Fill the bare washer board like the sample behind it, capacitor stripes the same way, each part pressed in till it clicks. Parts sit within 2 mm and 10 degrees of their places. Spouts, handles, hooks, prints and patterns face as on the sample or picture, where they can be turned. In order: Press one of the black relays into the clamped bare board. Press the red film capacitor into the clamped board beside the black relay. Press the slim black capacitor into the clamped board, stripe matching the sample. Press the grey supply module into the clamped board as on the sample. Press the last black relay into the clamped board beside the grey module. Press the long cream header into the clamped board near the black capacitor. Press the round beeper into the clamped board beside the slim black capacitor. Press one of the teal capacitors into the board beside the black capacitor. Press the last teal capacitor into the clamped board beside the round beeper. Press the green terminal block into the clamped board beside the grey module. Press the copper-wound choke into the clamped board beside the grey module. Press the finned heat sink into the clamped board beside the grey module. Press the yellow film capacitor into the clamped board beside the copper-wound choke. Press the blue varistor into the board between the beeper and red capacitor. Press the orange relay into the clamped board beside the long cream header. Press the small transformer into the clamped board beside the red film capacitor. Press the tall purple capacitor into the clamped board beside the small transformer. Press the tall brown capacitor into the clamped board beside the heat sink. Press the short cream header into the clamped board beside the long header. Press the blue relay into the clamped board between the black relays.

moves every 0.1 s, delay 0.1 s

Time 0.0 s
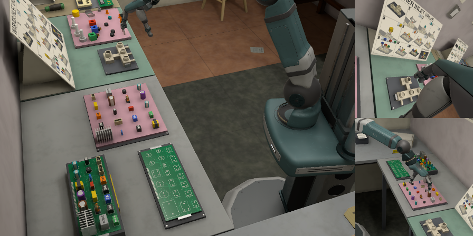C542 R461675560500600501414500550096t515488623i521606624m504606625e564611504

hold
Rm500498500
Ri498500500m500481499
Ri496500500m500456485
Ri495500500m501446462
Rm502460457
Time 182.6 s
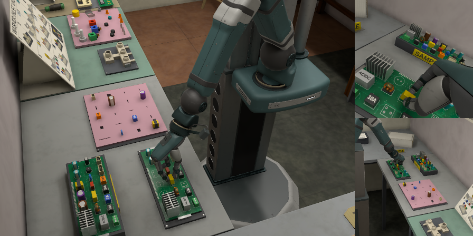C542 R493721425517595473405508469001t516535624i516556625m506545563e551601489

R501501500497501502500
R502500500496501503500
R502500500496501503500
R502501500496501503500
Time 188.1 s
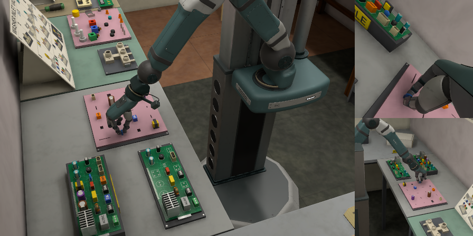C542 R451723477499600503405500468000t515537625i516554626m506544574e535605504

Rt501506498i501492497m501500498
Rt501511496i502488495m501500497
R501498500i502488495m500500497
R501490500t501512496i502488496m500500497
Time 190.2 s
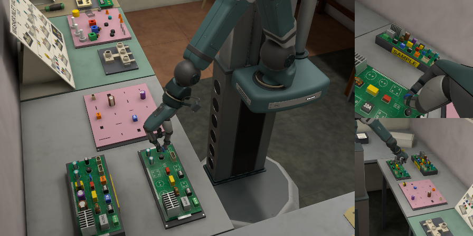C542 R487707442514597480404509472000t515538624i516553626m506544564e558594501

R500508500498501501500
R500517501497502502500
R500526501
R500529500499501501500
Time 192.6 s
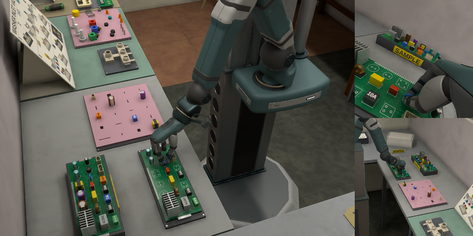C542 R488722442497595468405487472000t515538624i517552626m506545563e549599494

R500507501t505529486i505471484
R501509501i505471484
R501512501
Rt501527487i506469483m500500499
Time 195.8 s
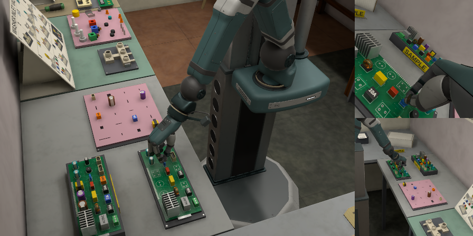C542 R487718440500599487413494452000t515541624i517551625m507543572e553597496

R500511500t501502499i501498499m500500497
R500515500t501504498i501495498m500500497
R500518500
R500518499
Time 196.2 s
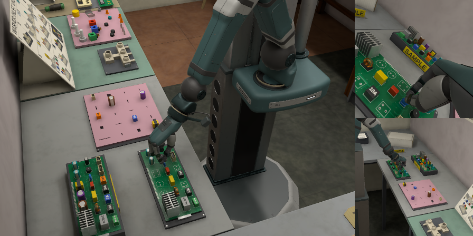C542 R487719441499599486413493452000t515542623i517553626m507543568e552598495

R499518499t500503499m500500501
Rt500502499
Ri501495498
R499516499t500502500
R499507499t500502500
R498494499t500502500
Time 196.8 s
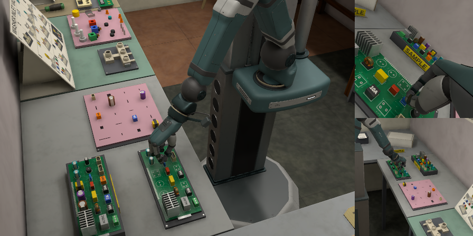C542 R487719441500599487413493452000t516542622i517552625m507543569e552598495

R492476506501501501500i501496499
R484462515501503502500t500503499
R471469529503505502500t500498500i500502500m500500501
R458484540506506502500t500490501i499511501m500500504
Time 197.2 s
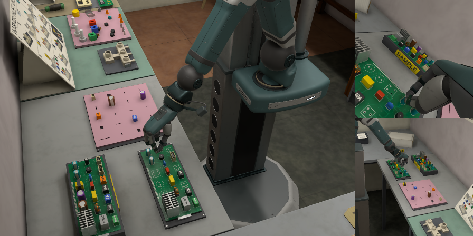C542 R480707447498599489411493455000t515540623i517552625m507543569e557595502

R451495545507506502500t500485501i498517501m500500505
R450500548507506502500
R450503549507505502500i499507500
R449504549507505501500t500498500
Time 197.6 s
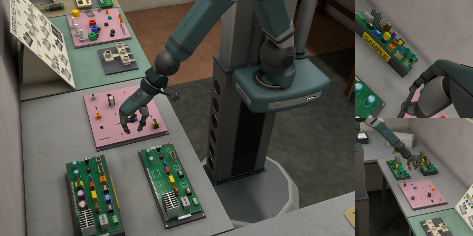C542 R462706464496600498408495461014t515526624i516568626m507543574e552596504

R450504549507504501500
R450504550507503501500
R452504548507503501500
R456505544506502501500
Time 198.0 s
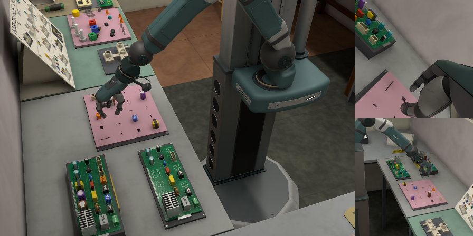C542 R438708486495599510406499467016t515525624i516568626m507543574e536603509

R467504534505501501500t500501501
R478502524503501500500
R488501513t500501500
hold
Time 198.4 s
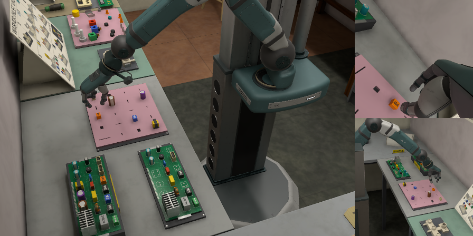C542 R428709496496599514405501468015t515526625i516568626m507543574e530607511

hold
hold
R502507502500500501500
R503515504
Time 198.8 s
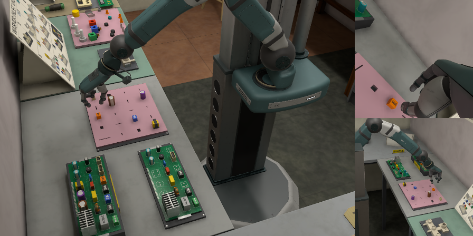C542 R428709497495599514405500468014t515526624i516568626m507543574e529608511

R502523503
R501527502
R500523501
R500515500500500500500t500504500i500494500
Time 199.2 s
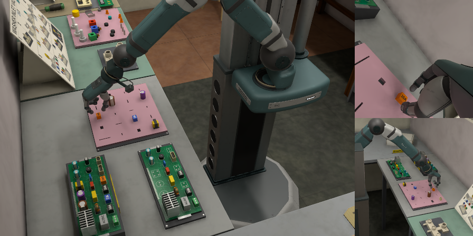C542 R429719498495599515405500468014t515526624i516568626m507543574e526611511

R500508500
R500505500i500494500
Rt500503500i500494500
Rt500503500i501494500
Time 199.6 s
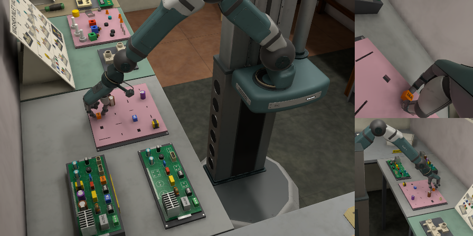C542 R428723498495599515405500468007t515531624i516561626m507543574e524613511

Rt500503500i501494500
Rt499500500i501497499
Rt500504499i501492497m500500499
R501501500t501509497i502489495m500500497
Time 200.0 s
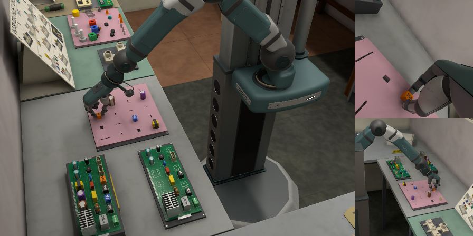C542 R428723498495599515405500468005t515531624i516559626m507543574e524613511

R501499500t501512496i502487495
R501491500m500500497
R501480500m500500497
R504464498i501487496m500500497
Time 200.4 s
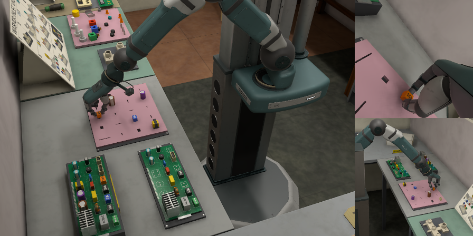C542 R429720498495599515405500468003t515532624i517557626m507544571e525612511

R510455495499501500500m500500497
R530464488497501499500
R548480481495502499500m500500497
R558493477494502499500
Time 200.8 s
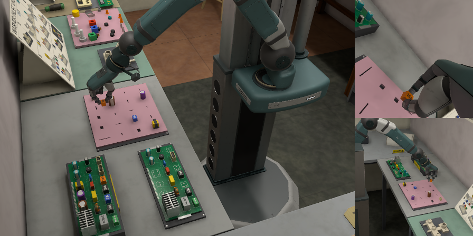C542 R438705494495599512405499469003t515532624i516557626m507544567e536603511

R560500476494501498500t502511497m500500497
R560504475494500497500
R559506474494500497500
R557506475494499498500i502488496m500501498
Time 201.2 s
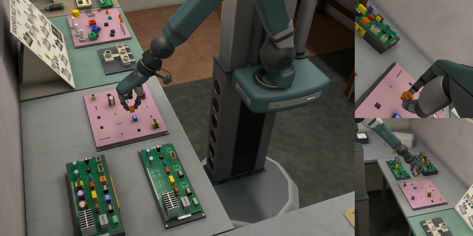C542 R466705483498600502404498471004t516532624i516557626m507544564e557593511

R552506477495499498500
R540505482496499497500
R527503487497499498500
R513502492
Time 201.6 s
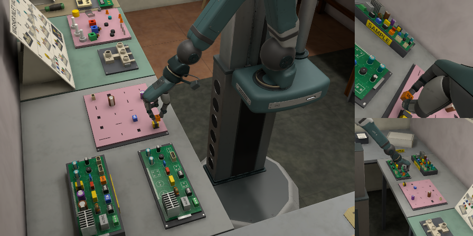C542 R484707476500600496405498469004t516532624i516557626m507545563e567591512

hold
R501500498
hold
B501500500
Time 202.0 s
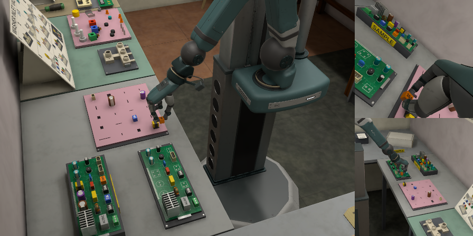C542 R485707475500600495405499469004t516532624i516557626m507545563e567591512

B509500500
B523500500
B539500500
B549500500
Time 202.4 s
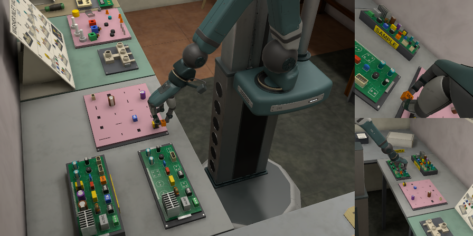C542 R487707469500600495405499469004t516532624i516557626m507545563e569591508

B553500500
B549500500
R499500501 B540500500
B526500500
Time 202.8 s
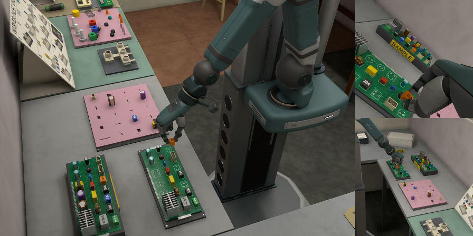C542 R494707448500600495405499469004t516532624i516557626m507545563e575591488

B511500500
hold
hold
hold
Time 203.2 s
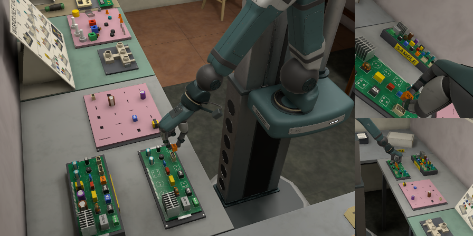C542 R495707444500600495405499469004t516532624i516557626m507545563e578591481

hold
hold
R500501499
R502506493500498498500
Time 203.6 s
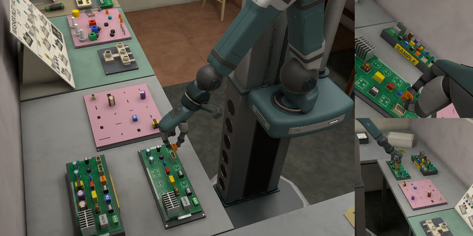C542 R495707444500600495405499469004t516532624i516557626m507545563e577591481

R504512488501497497500
R503522488501497497500
R502530491
R501526495
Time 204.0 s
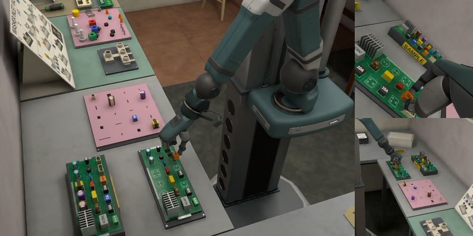C542 R496714440504600497406503466004t516532624i516557626m507545563e572592478

R501516498
R501508500500500500500
R501504500
R500502499
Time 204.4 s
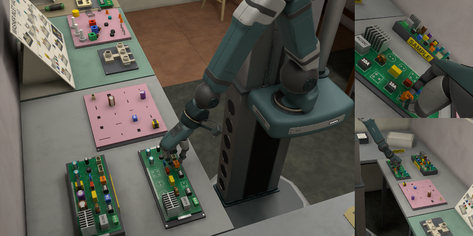C542 R497721439504600496406503466004t516532624i516557626m507545563e565594475

R501502499
hold
R501501500499500501500
R500501500499501501500
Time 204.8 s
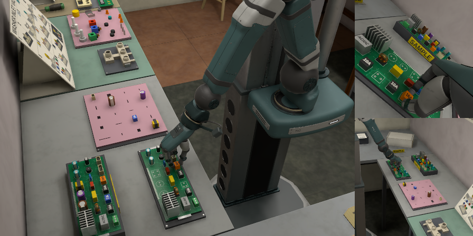C542 R497721439504600496406502466004t517532624i516557626m507545563e565595475

R500500499499501501500
R501501499
R501502499499500501500
hold
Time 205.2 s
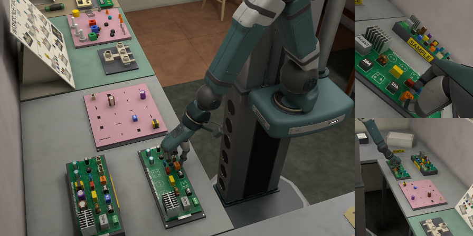C542 R497722439503600495406501466004t516532624i516557626m507545563e565595474

hold
R501504500t501515495i503486494m500500501
R501507500t502524491i504477489
R501509500t503530487i505472485
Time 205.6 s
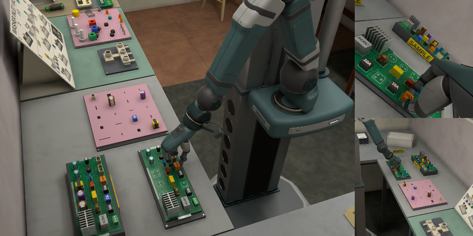C542 R497722439502600494406500466003t516532624i517556625m507545563e564595474

R502511500
R502511500t503528488i505470484
R501509500m500500499
R500503500
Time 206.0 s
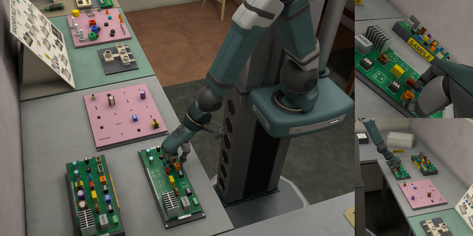C542 R497723439501600494406499466003t515533623i516556625m507545563e564595474

R500498500
R500497500
hold
hold
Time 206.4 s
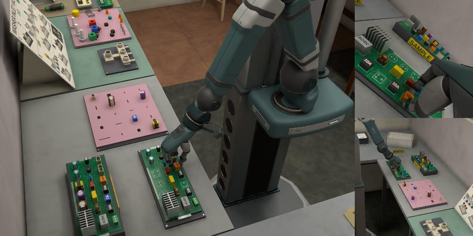C542 R497722439502600494406500466003t515532624i516556625m507545563e565595474

Rt502522492i504477490
R500499500t501508498i502492497
Rt500499500i500501500
R500498500t500497500i499503500
R501491500t500496500i499504500
R500483500
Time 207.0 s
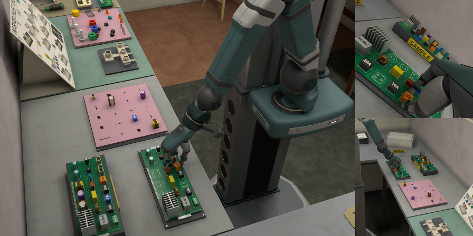C542 R497721439502600494406500466008t515529624i516559626m507545563e565595474

R499472502500501500500t500499500i499504500m500500502
R497466504t500497500i499507500
R494475508501502500500t500496501i500508500m500499507
R491490511501502500500i500506500m500499504
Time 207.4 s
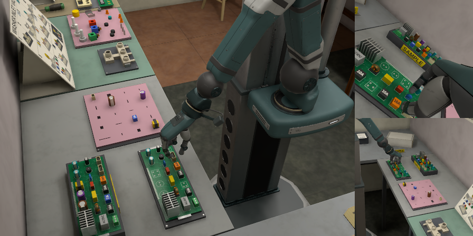C542 R496709440502600494405500467013t515526624i515565626m507545564e574592479

R492499508t500498500m499499507
Rm499500506
R500500501
hold
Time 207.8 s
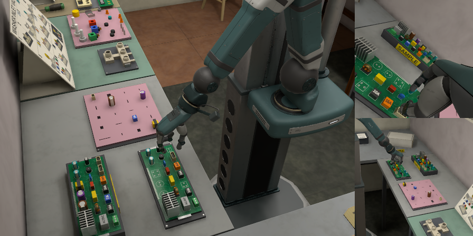C542 R494708443502600495405500469018t515524624i515570626m506543573e575591480

B499500500
B492500500
B479500500
B465500500
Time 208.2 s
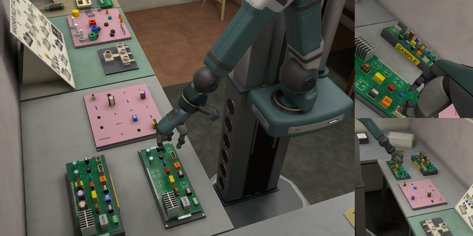C542 R493708446502600496405500469018t515524624i516570626m506544574e574591484

B453500501
B445500501
B441500500
B442500500
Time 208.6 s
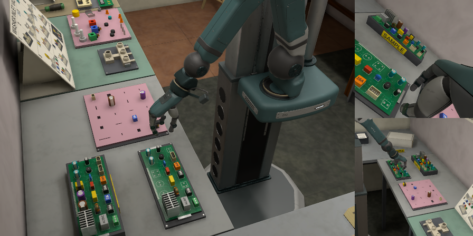C542 R486708468502600495405500469018t515524624i516570626m506544574e566591505

B447500500
B456500501
B468500501
B483500500
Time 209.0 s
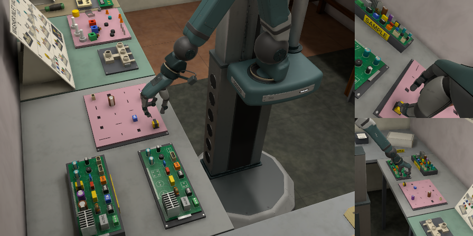C542 R480708485502600495405500469018t515524624i516570626m506544574e561591520

hold
hold
hold
hold
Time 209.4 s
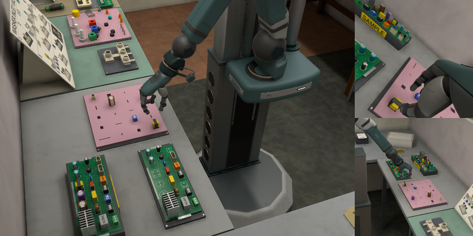C542 R479708487502600495405500469018t515524624i516570626m506544574e560591524

hold
hold
R501507499
R501515498500499500500
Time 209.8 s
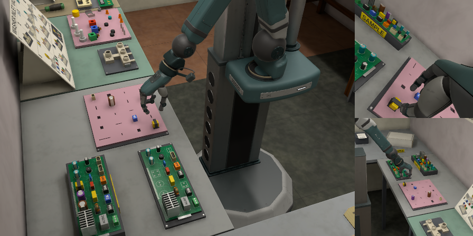C542 R479709487502600495405500469018t515524624i516570626m506544574e560591524

R501523498
R501527499
R500522500
R500514500t500504500i500494499
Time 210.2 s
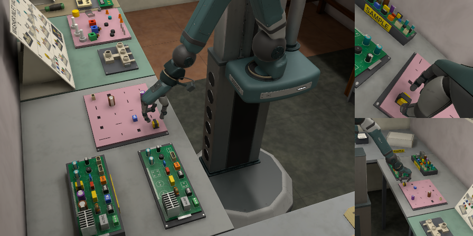C542 R479719486502600495405501468018t515524624i516570626m506544574e553594521

R500508500
R500505500t500504500i500495500
Rt500504500i500497500
Ri500496500
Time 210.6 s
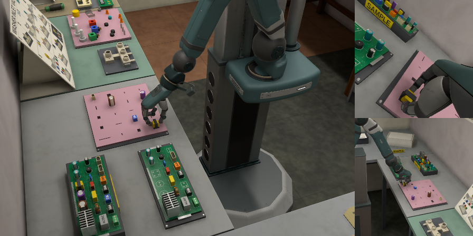C542 R479722486502600495405500468011t515528624i516565625m506544574e549595520

Rt500503500i500496500
Rt500501500i500499500
Rt500505499i500495499m500500499
Rt500509497i501491497m500500497
R500499500t501511497i502489496
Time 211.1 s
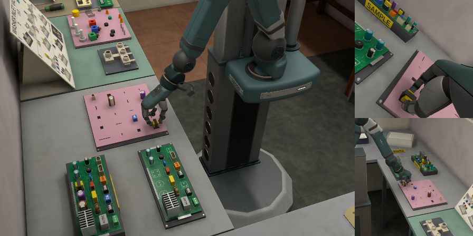C542 R479722486502600495405500468008t515530624i515562626m506544573e548595520

R500492500t501512497i502488496m500500497
R500482500m500500497
R501467499i501489497m500500497
R500458495500499500500m500500497
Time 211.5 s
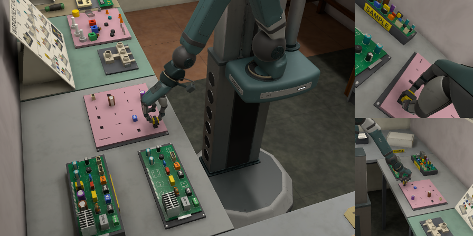C542 R479714486502600495405500468007t515531624i516562625m506544569e555593522

R501464477498499498500
R501476457495498496500m500500497
R500489444494498495500
R501498440493499495500m500500497
